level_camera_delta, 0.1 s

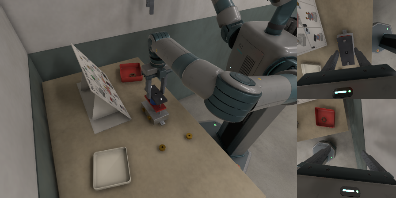R 16 347 1154, 0 100 0, -15 0 99, 128. L 46 550 588, 0 100 0, 88 0 48, 65. Base. Camera 694, 2 71 71, 100 -2 0

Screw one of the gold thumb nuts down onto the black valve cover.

R500500500 L501493500500500500506 B500500500
